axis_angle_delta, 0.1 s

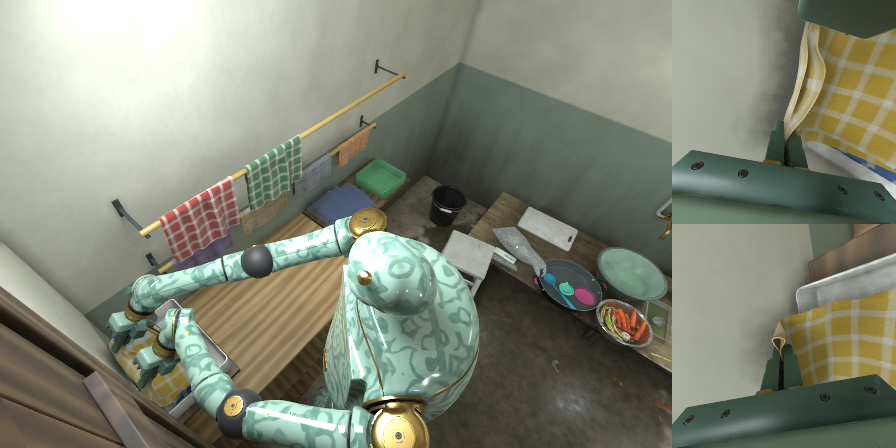R 717 -52 1279, 55 43 -72, -50 -52 -69, 3. L 619 42 1275, 55 42 -73, -50 -53 -68, 3. Base. Camera 171 351 2275, -6 -64 -76, -100 5 4

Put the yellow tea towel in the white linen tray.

right position: -0.8 -1.2 -0.3; rotation: -0.73 0.68 0.00 2.0; gripper: 0.0
left position: -1.0 -1.2 -0.3; rotation: -0.53 0.81 -0.23 2.1; gripper: 0.0
base: 0.0 0.0 0.0
